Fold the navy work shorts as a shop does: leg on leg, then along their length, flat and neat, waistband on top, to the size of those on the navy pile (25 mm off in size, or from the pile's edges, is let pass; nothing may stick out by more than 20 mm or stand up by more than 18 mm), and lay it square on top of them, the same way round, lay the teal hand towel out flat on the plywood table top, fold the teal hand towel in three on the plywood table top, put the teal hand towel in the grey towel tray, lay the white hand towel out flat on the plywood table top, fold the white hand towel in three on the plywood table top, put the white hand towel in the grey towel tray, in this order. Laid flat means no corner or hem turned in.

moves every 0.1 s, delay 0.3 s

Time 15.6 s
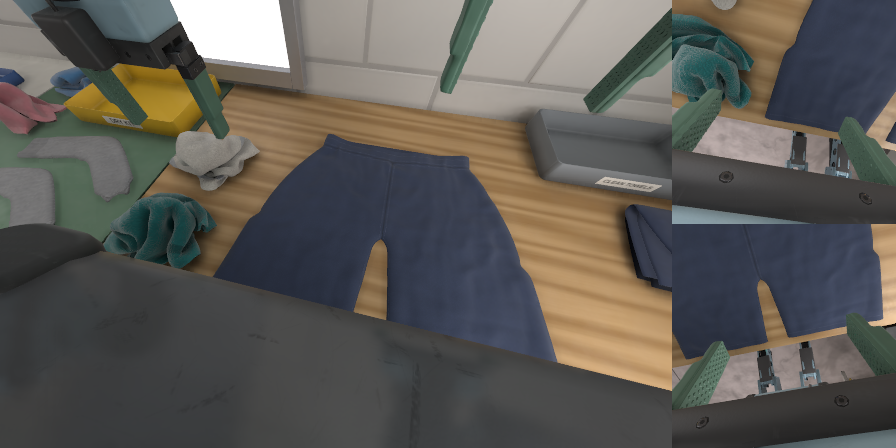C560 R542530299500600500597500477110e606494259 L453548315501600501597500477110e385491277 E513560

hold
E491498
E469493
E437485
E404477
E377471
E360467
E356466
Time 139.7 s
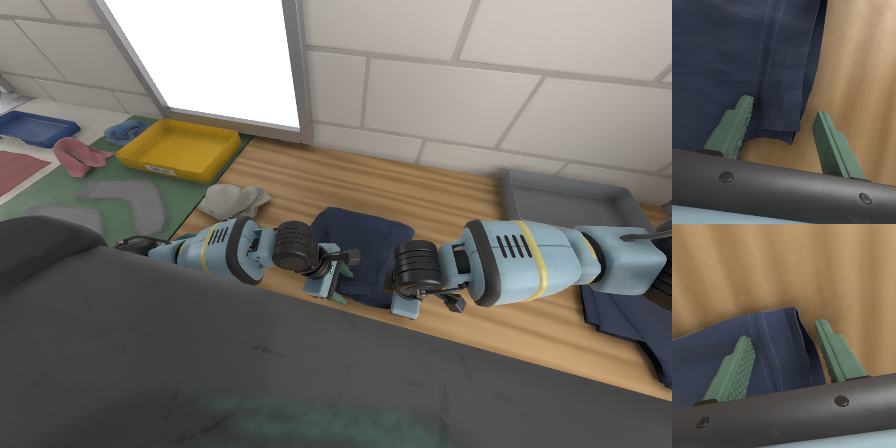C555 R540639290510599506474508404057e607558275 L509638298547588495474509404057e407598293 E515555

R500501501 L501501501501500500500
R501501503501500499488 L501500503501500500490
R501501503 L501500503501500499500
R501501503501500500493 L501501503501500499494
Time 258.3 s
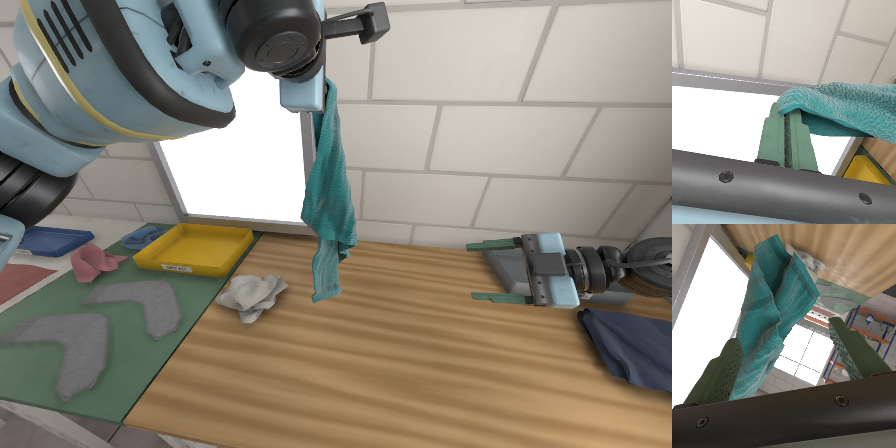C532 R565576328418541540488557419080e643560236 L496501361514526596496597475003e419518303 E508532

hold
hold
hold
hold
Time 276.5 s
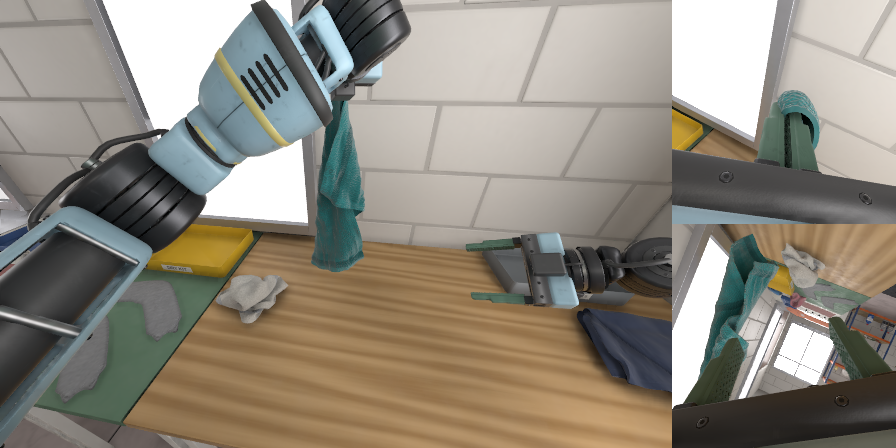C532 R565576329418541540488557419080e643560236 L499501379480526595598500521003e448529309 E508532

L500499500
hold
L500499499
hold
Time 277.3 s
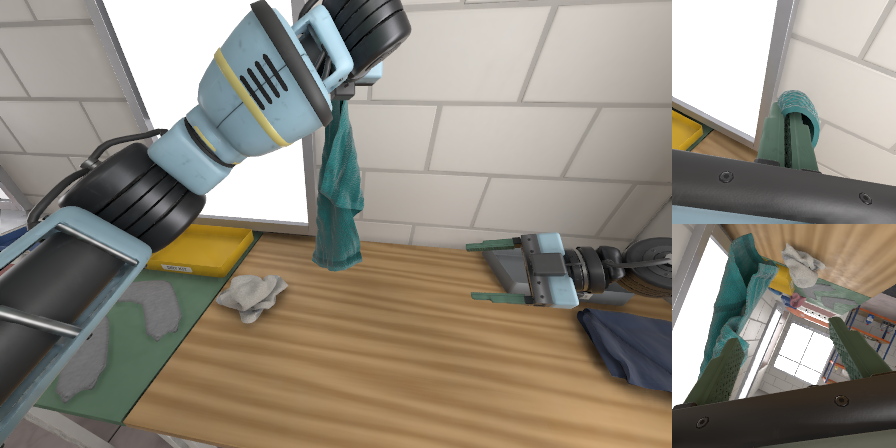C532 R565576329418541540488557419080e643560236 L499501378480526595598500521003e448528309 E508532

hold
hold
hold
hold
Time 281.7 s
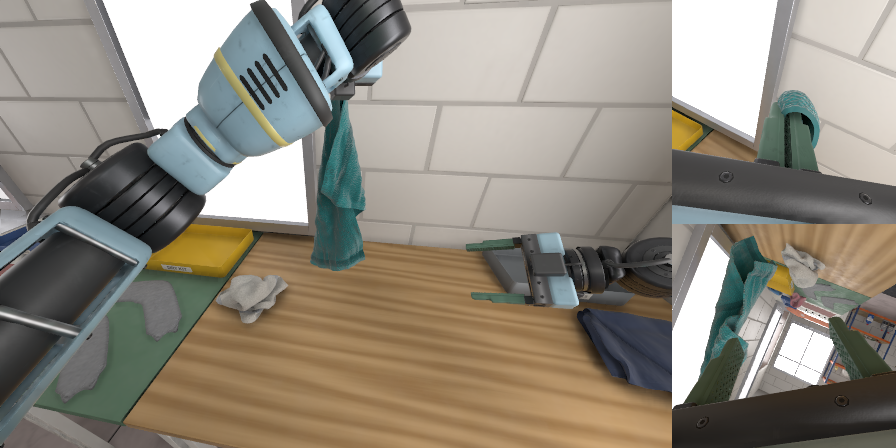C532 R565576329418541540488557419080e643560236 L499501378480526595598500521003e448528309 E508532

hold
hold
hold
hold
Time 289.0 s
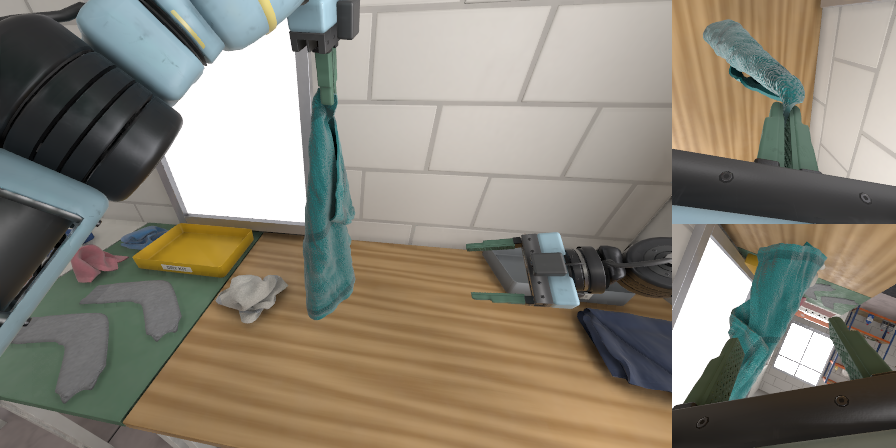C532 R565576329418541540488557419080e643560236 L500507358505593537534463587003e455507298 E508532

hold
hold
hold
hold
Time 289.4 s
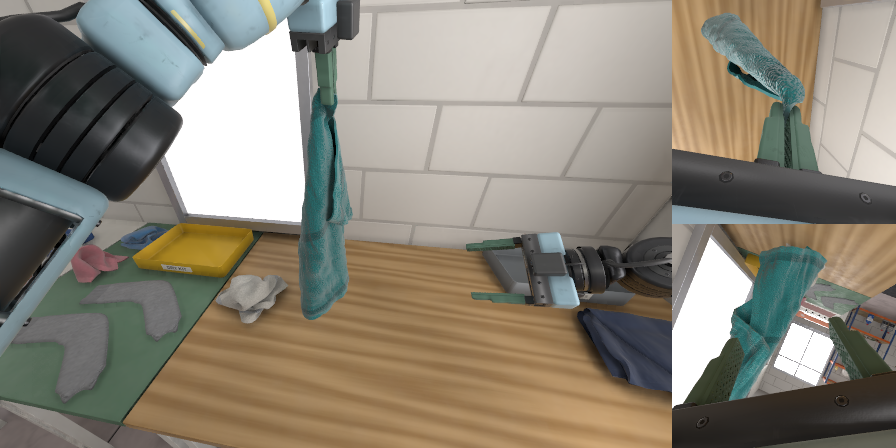C532 R565576329418541540488557419080e643560236 L500507358505593537534463587003e455507298 E508532

hold
hold
hold
hold
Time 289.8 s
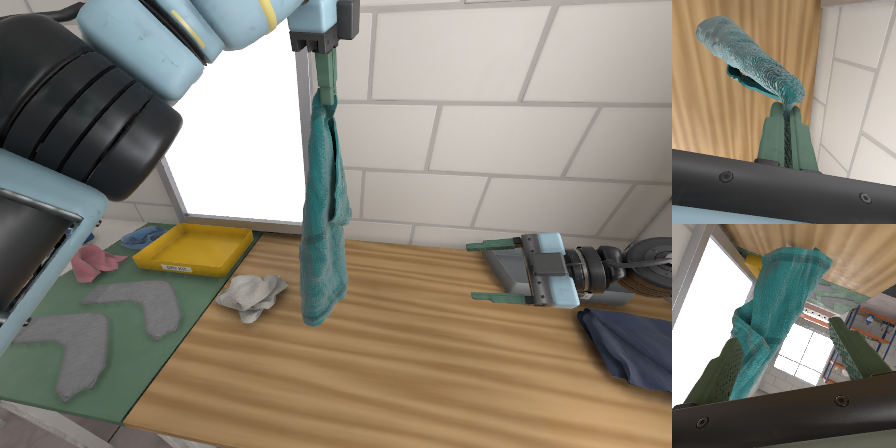C532 R565576329418541540488557419080e643560236 L500507358505593537534463587003e455507298 E508532

hold
hold
hold
hold
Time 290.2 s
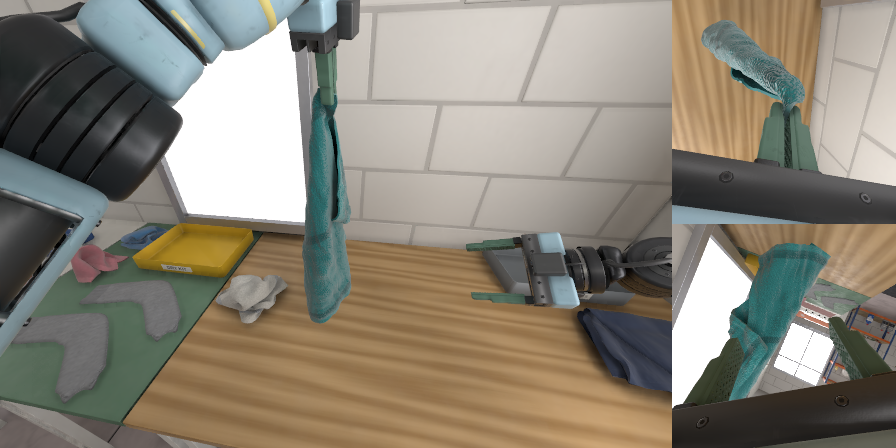C532 R565576329418541540488557419080e643560236 L500507358505593537534463587003e455507298 E508532

hold
hold
hold
hold
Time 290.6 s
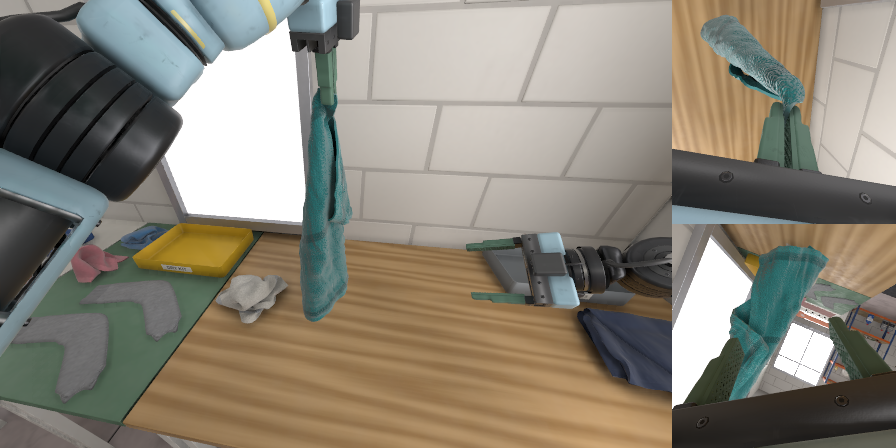C532 R565576329418541540488557419080e643560236 L500507358505593537534463587003e455507298 E508532

hold
hold
hold
hold
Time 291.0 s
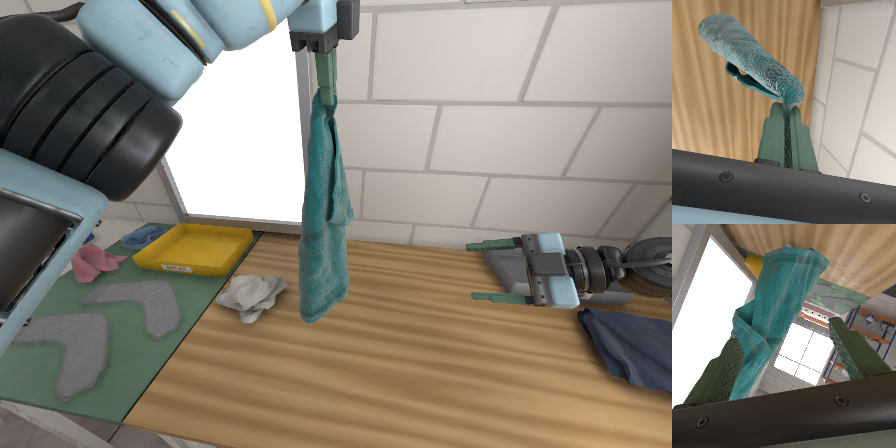C532 R565576329418541540488557419080e643560236 L500507358505593537534463587003e455507298 E508532

hold
hold
hold
hold
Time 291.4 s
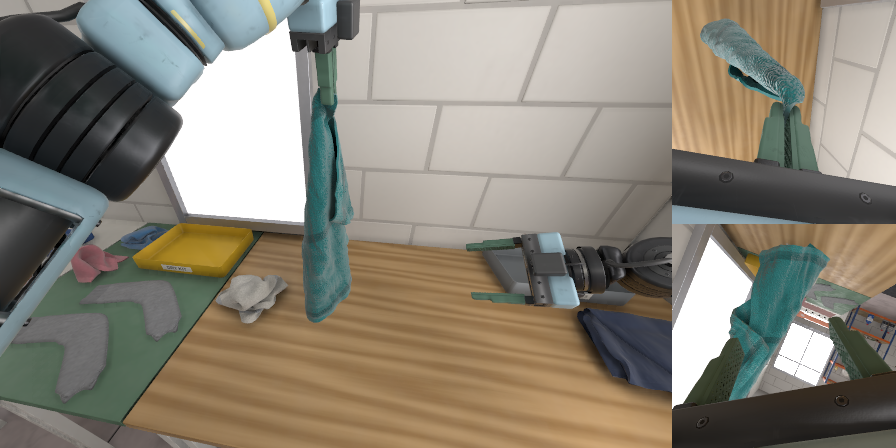C532 R565576329418541540488557419080e643560236 L500507358505593537534463587003e455507298 E508532

R499499500500501500497 L500500500500499500500
R495497501499503501497 L500500500500498499500
R489494501497506503495 L500500500500496498500
R483490502496509504500 L500501501500494497500e495498499
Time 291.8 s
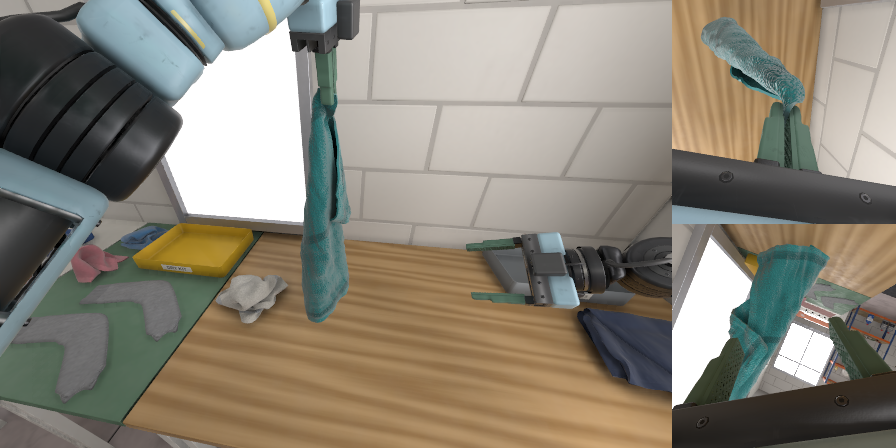C532 R565576329418541540488557419080e643560236 L500507358505593537534463587003e455507298 E508532

R479488503495511505497 L500501502500492497500
R477486503494512506500 L499500502501492496500
R477487503494513506496 L500500502501492496500
R478486503494513506500 L500500502500492496500
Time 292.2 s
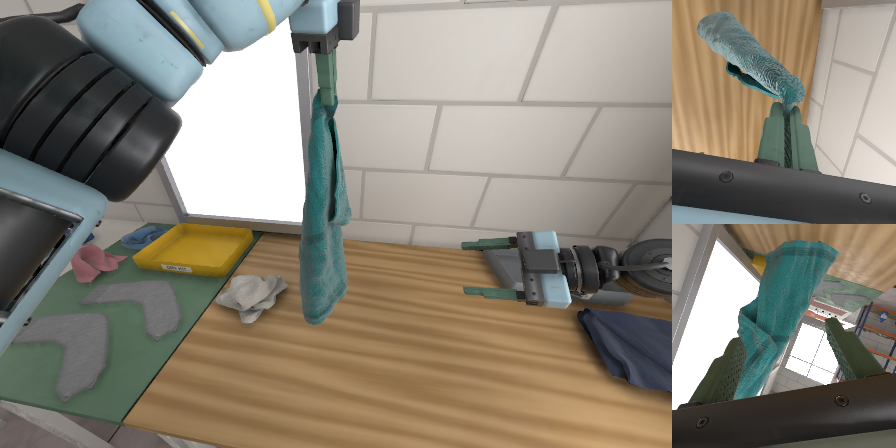C532 R561573329420540546479553418074e643559237 L500507358506593538528463588003e454506298 E508532

R479487502494512506497 L501500501500492496500
R479487502494512506500 L501501501501492497500
R479488503494512506496 L500501502501492497500
R479487503494513507500 L500500502501492496500
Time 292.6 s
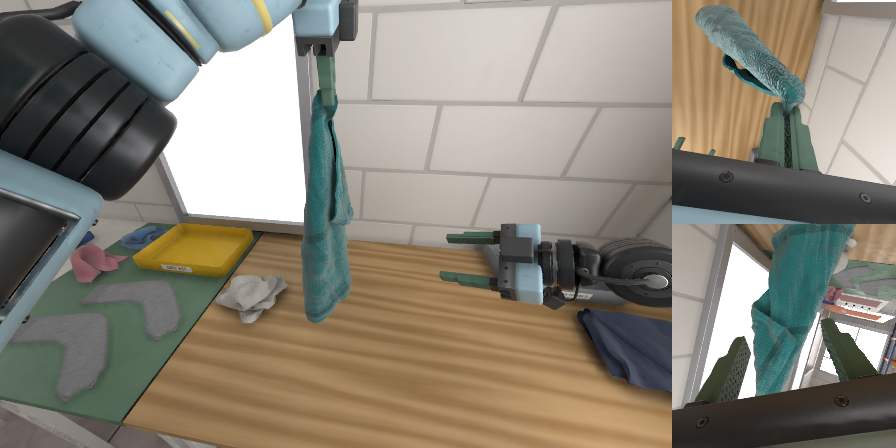C532 R551568330426537556461544419067e642554241 L500507359506592539516461591003e453507298 E508532

R478486503494513507496 L500500502500492496500
R478487503494513506500 L500500501500492496500
R478487503494513506497 L501500501501492496500
R479487503494513507500 L500500502501492496500
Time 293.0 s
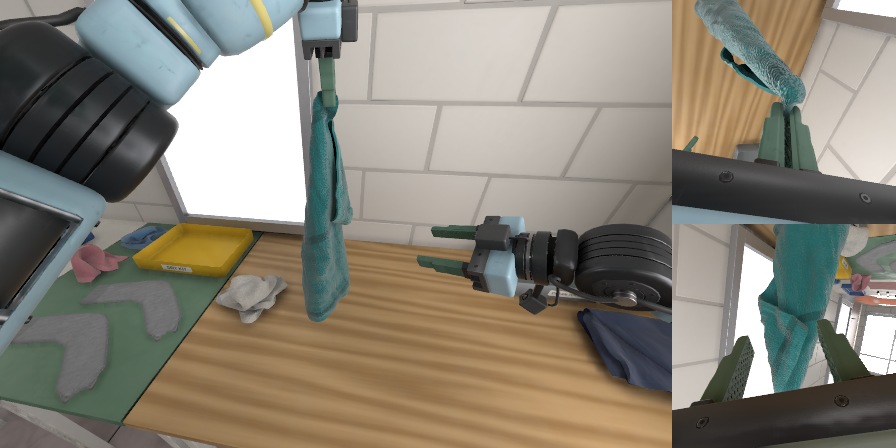C532 R541562331434536565443533424060e639551248 L500508360506591540503459591003e453507299 E508532

R478487503494513507496 L500501502500492496500
R478487502494513507500 L500501502500492497500
R478487502494513506497 L500500502501492497500
R478487502494513506500 L500500501501491496500
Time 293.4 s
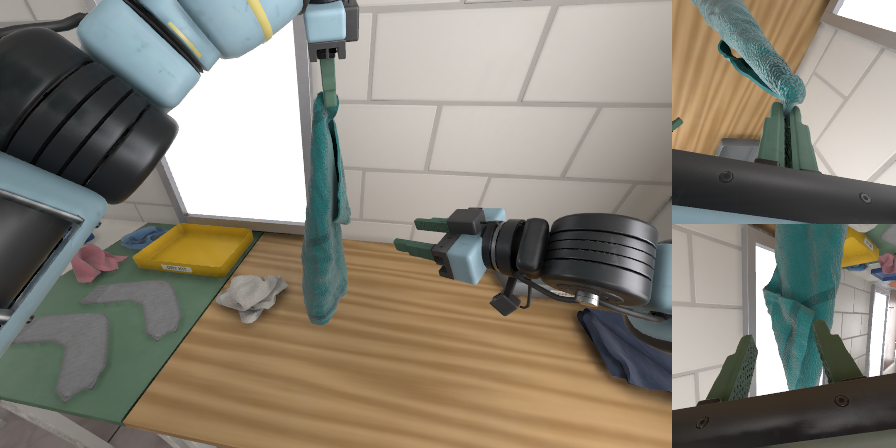C532 R532556332443537574428521434053e632551259 L500508361507591542490459591003e453508299 E508532

R479487502494512506500 L500500501501492496500
R482489501496510505500 L500500502500494497500
R487492500497507504500 L500500501500495498500
R494497500498504502500 L501500500
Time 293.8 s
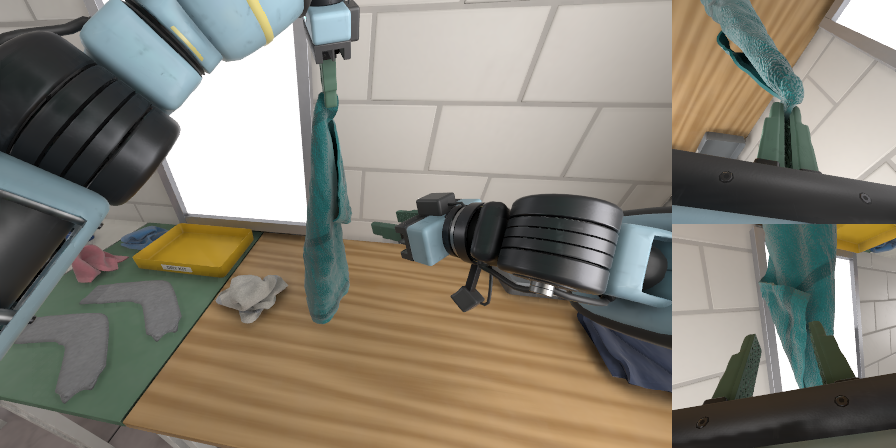C532 R523551333455539580415508448046e620549272 L500508361506590543477459588003e452509299 E508532

R498499500499502500497
R500500500500500500497
R500500500
hold
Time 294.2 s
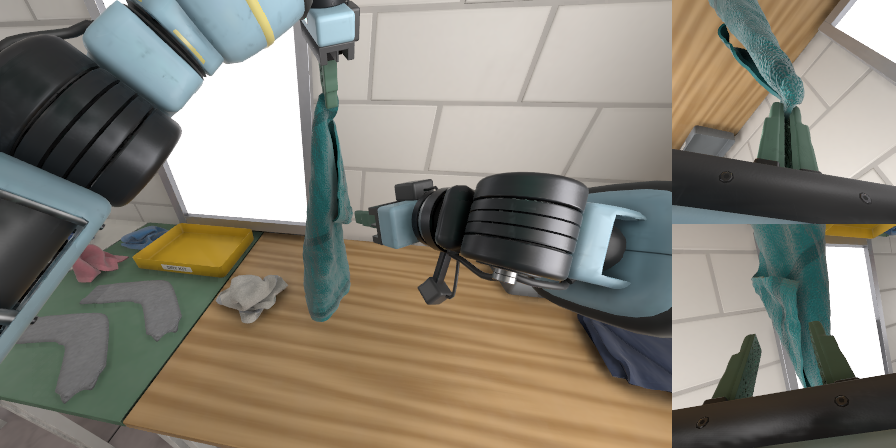C532 R517547334461541583409500458046e612547279 L500508362506590543470460587003e453509299 E508532

hold
hold
hold
hold
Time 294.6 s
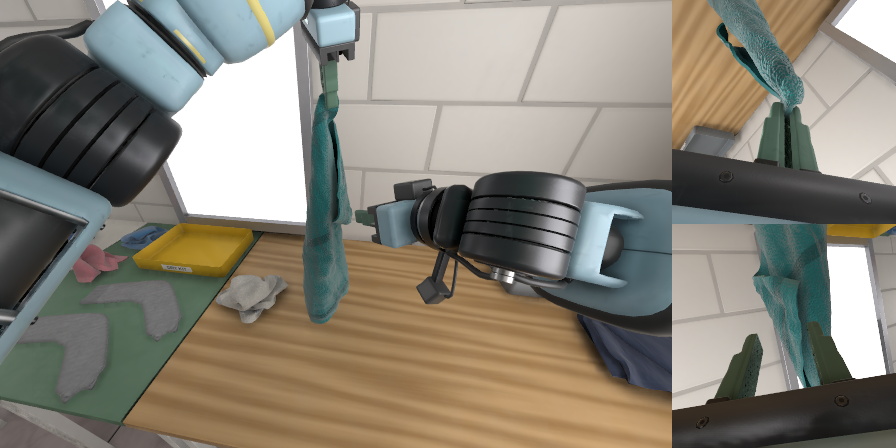C532 R517547334461541583409500458043e612547279 L500508362506590543470460587003e453509299 E508532

hold
hold
hold
hold
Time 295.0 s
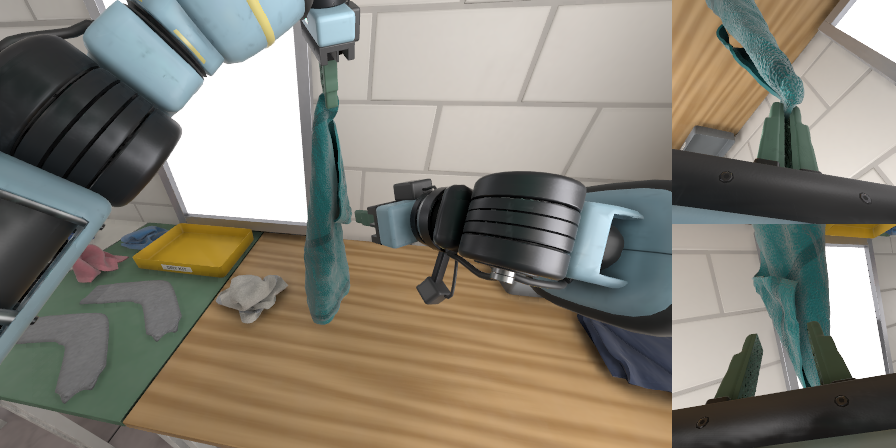C532 R517547334461541583409500458043e612547279 L500508362506590543470460587003e453509299 E508532

hold
hold
hold
hold
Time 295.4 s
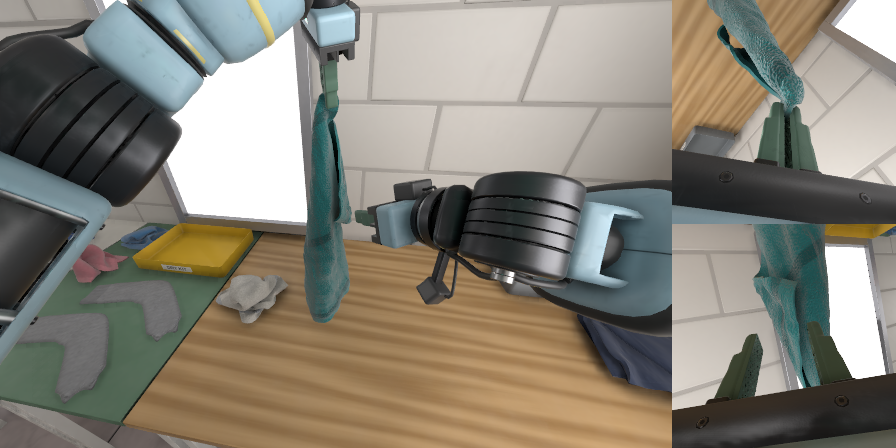C532 R517547334461541583409500458043e612547279 L500508362506590543470460587003e453509299 E508532

hold
hold
hold
hold
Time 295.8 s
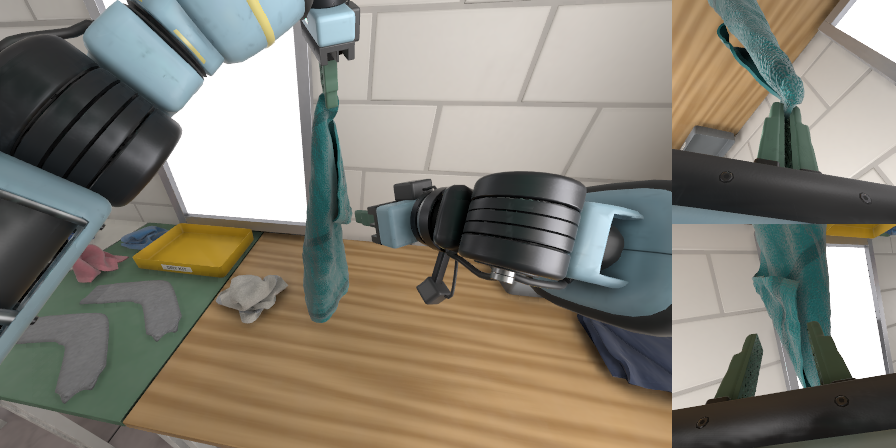C532 R517547334461541583409500458043e612547279 L500508362506590543470460587003e453509299 E508532

hold
hold
hold
hold
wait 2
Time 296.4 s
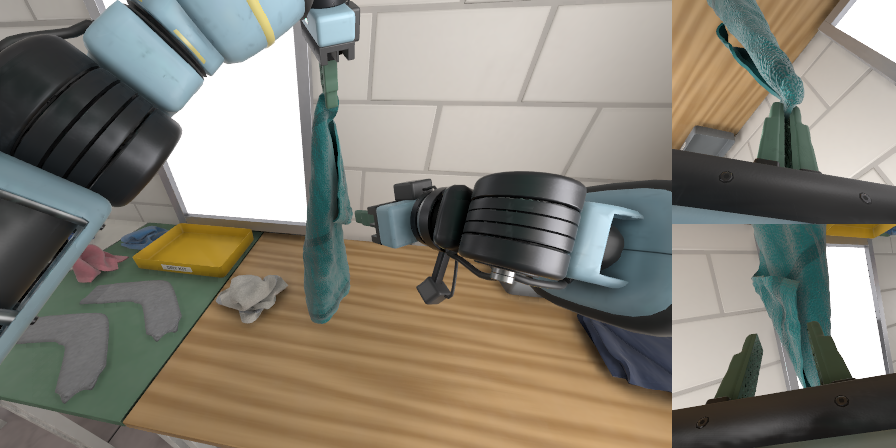C532 R517547334461541583409500458043e612547279 L500508362506590543470460587003e453509299 E508532

hold
hold
hold
hold
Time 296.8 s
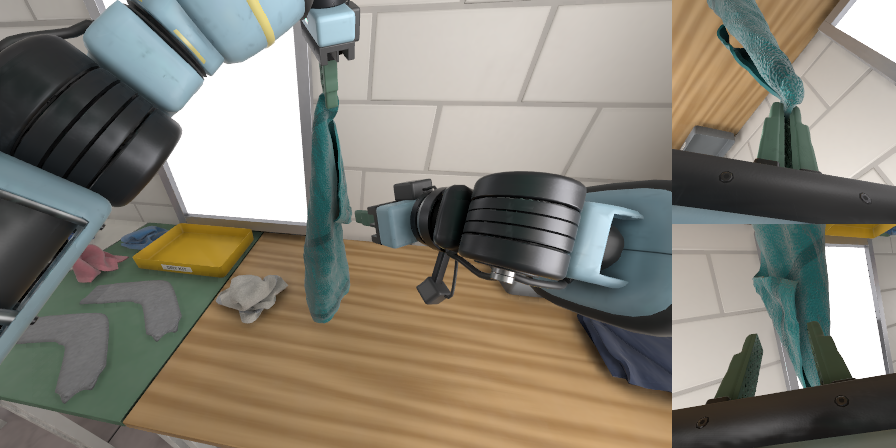C532 R517547334461541583409500458043e612547279 L500508362506590543470460587003e453509299 E508532

R496501501500503500500
R492503503500506500500
R488504506501509500500
R487505508501511500500 L499500500500499499500
R487505510501512500500
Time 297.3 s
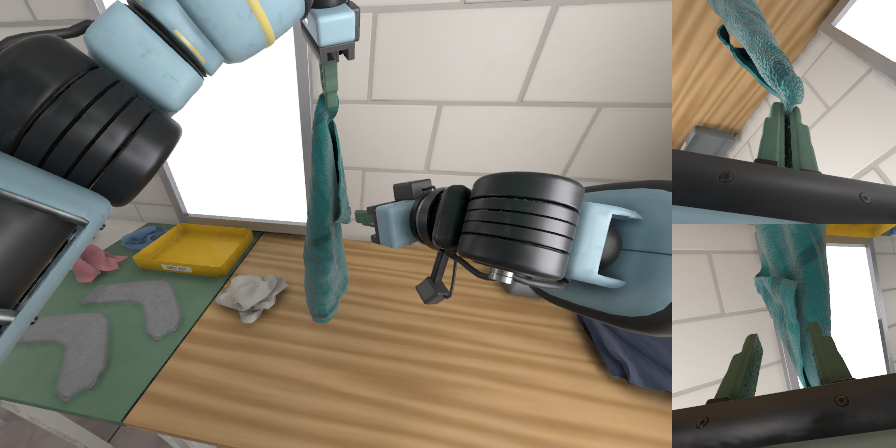C532 R516547334463541583409500459043e611547280 L500508362506590543470460587003e453509300 E508532

R489506511502513500500
R491506512502513500500
R493506513501512500500
R496507514501512500500e475496508
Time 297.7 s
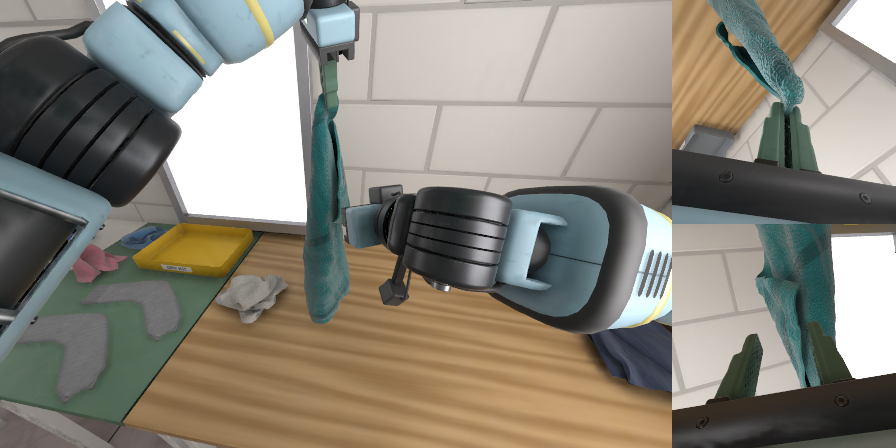C532 R511550337476540588404500473043e600546286 L500508362506590543469460586003e452509300 E508532

R497507514501512500500e479490506
R499507515501509500500e486487503
R500507516500505501500e493493501 L500499500
R501509519
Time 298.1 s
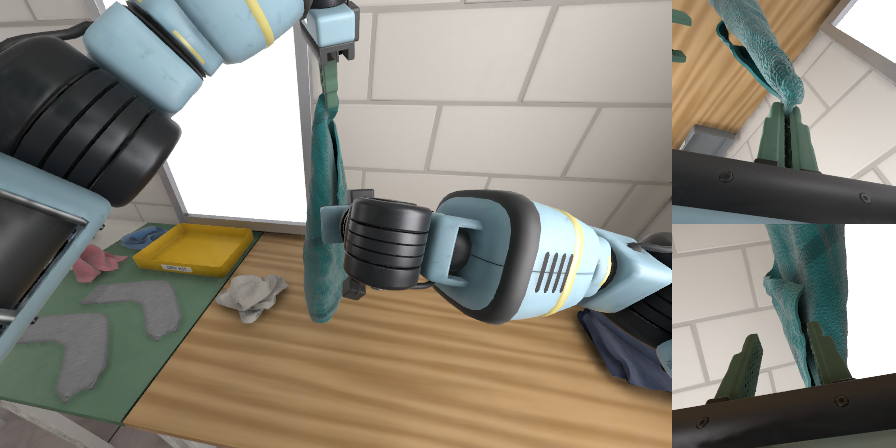C532 R508552343492538592400501492043e588545290 L500508362506590543469460586003e453509300 E508532

R501509521500500500500
R500509522
R500508520
R500506515
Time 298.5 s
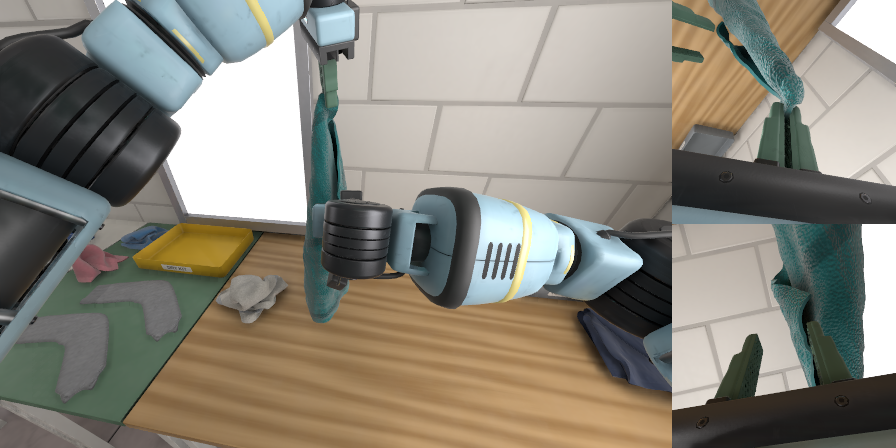C532 R508555349501538593400500501043e584543291 L500508362506590544469460586003e453509300 E508532

R500504511
hold
R500501502
R500500500
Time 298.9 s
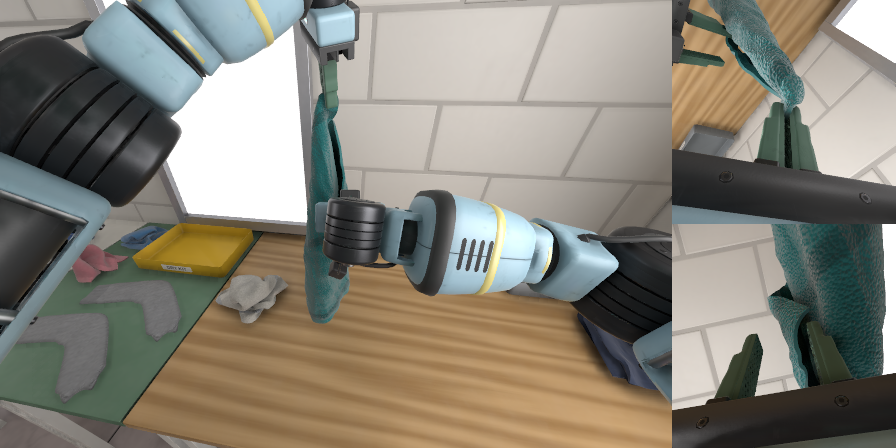C532 R508559358501538593400500501043e583545292 L500508362506590543469460586003e453509299 E508532

hold
hold
hold
hold
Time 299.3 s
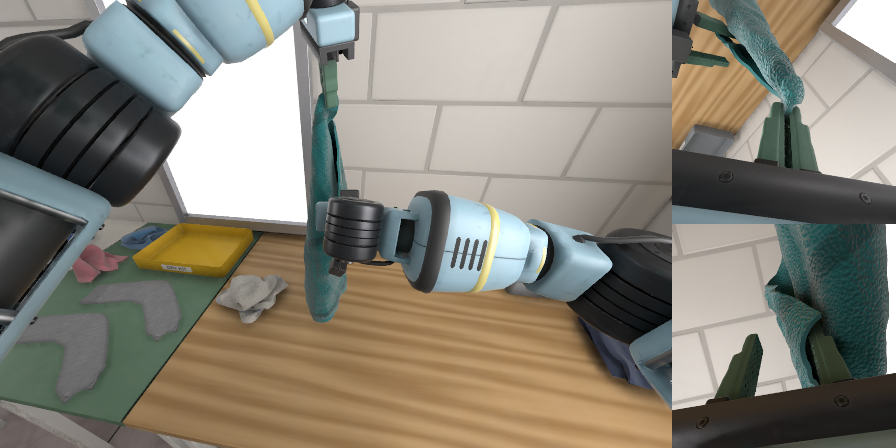C532 R508560360500537593400500500043e583546292 L500508362506590543469460586003e453509300 E508532

hold
hold
hold
hold
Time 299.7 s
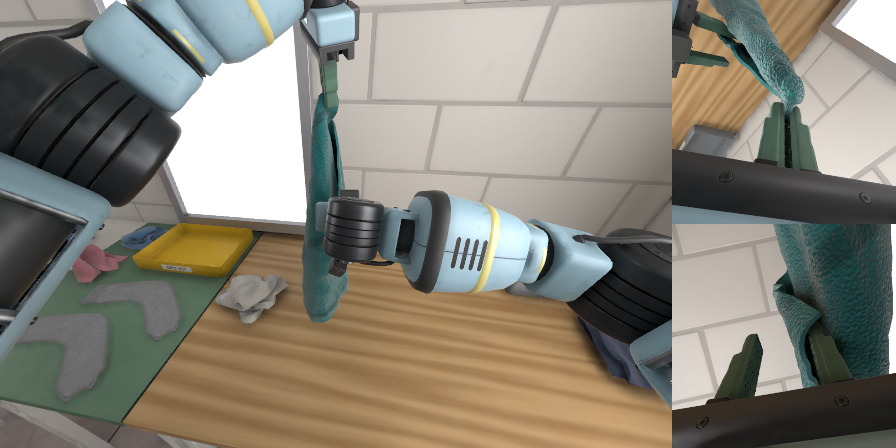C532 R508559360500537593400500500043e583546292 L500508362506590543469460586003e453509300 E508532

hold
hold
hold
hold
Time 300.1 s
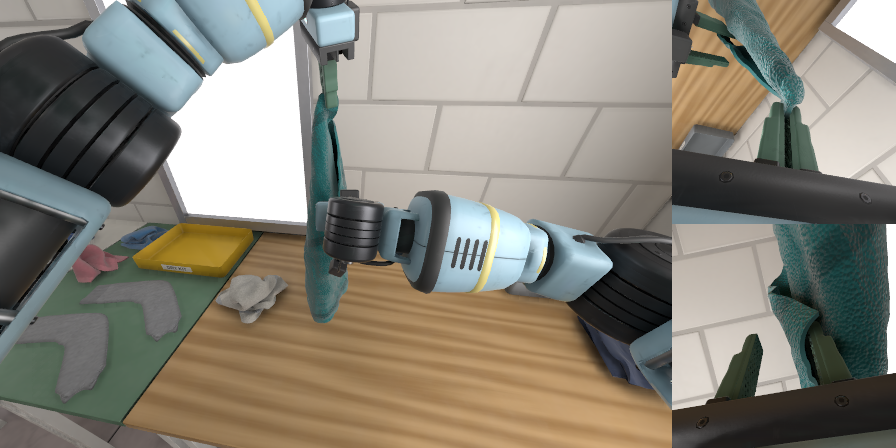C532 R508559360500537593400500500043e583546292 L500508362506590543469460586003e453509300 E508532

hold
hold
hold
hold
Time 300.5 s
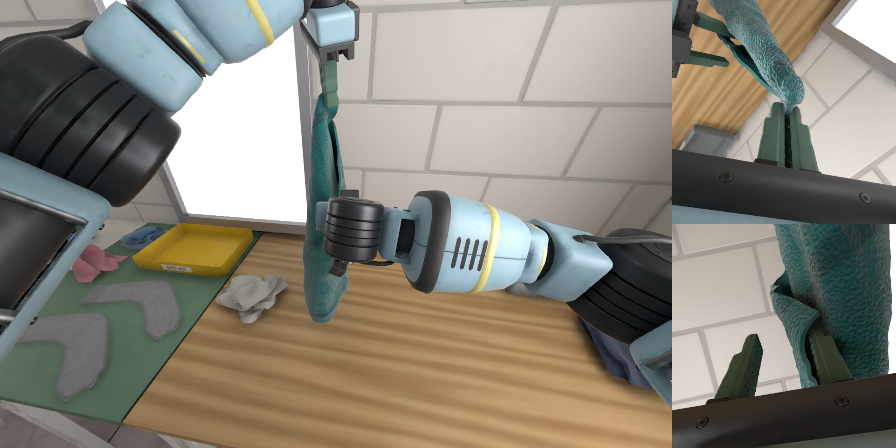C532 R508559360500537593400500500043e583546292 L500508362506590543469460586003e453509300 E508532

hold
hold
hold
hold
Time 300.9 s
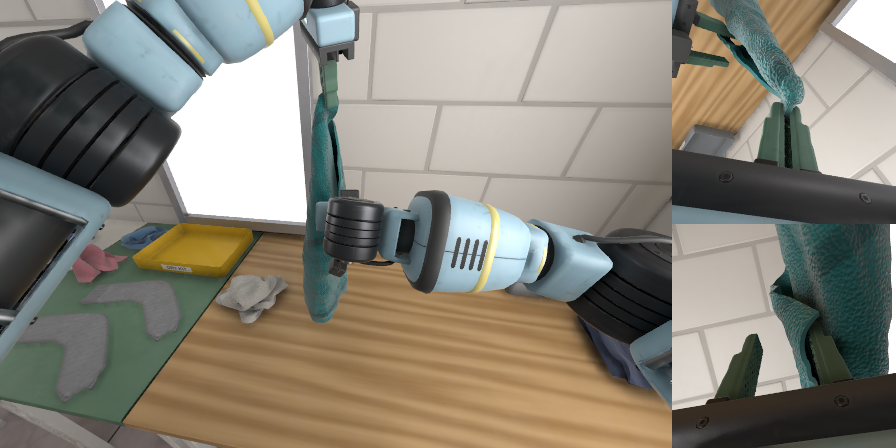C532 R508559360500537593400500500043e583546292 L500508362506590543469460586003e453509300 E508532

hold
hold
hold
hold
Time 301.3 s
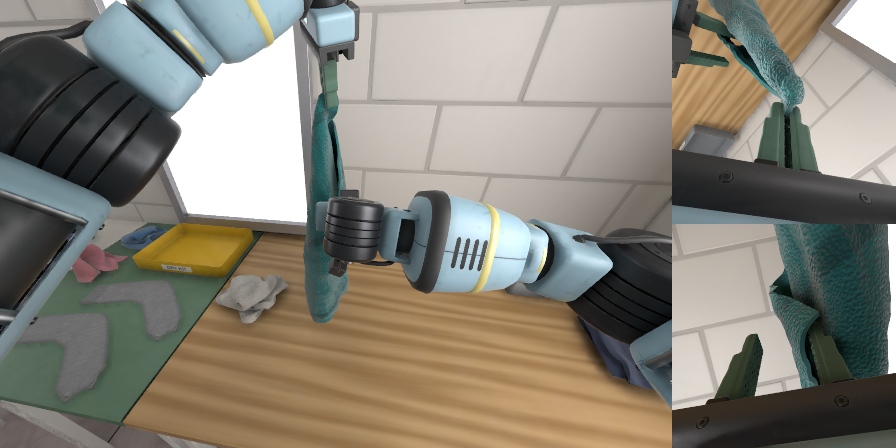C532 R508559360500537593400500500043e583546292 L500508362506590543469460586003e453509300 E508532

hold
hold
hold
R499500500500500500495
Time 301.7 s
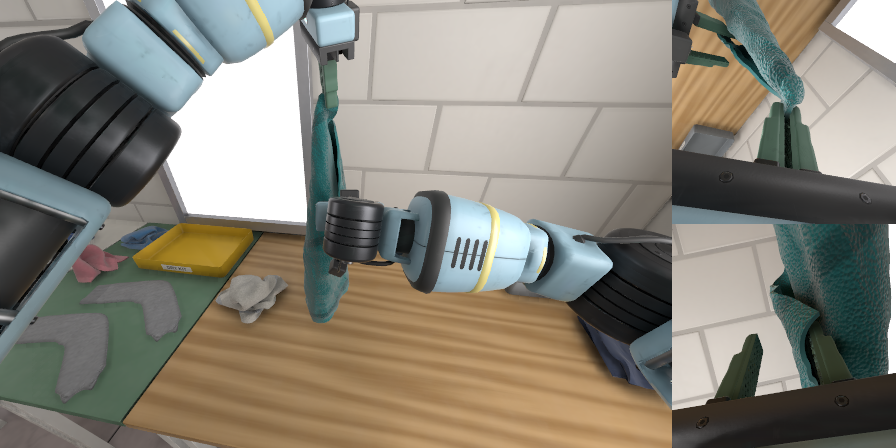C532 R508559360500537593400500500043e583546292 L500508362506590543469460586003e453509300 E508532

R498500500500500500484
R497500500
R497500501500500500489
R496500501
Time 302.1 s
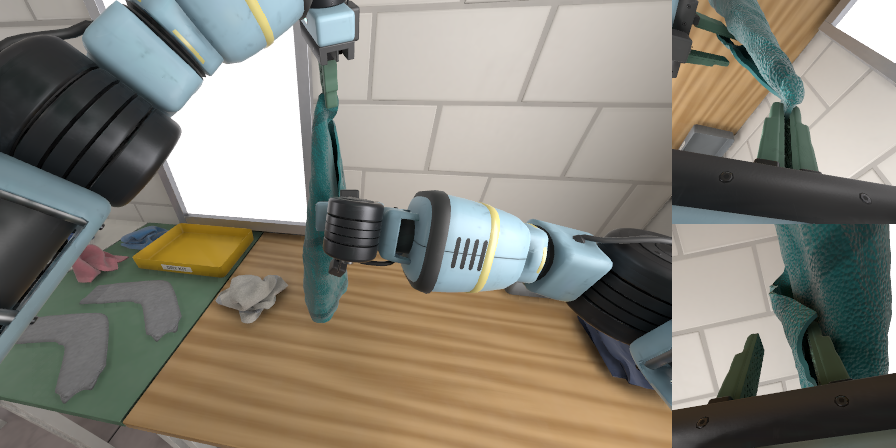C532 R507559360500537593400500500038e583546292 L500508362506590543469460586003e453509300 E508532

R496501501500500500492
R496501500
R496500500500500500495
R496500500
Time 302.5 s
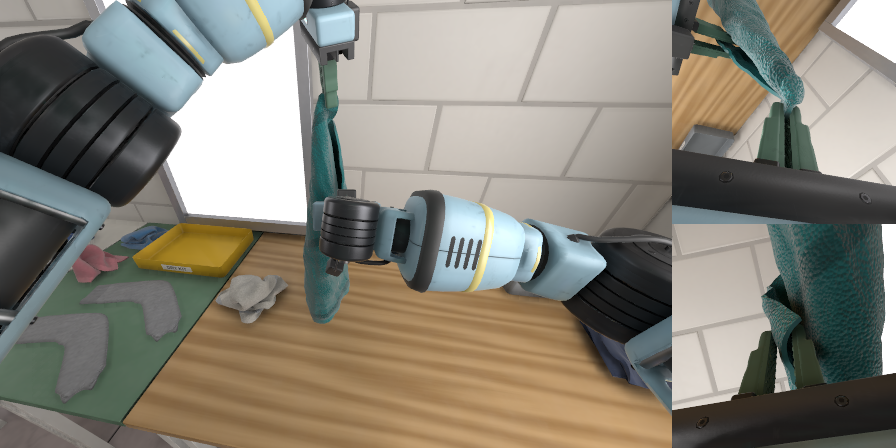C532 R506559360501538593400500501016e581546292 L500508362506590543469460586003e453509300 E508532

hold
hold
hold
hold
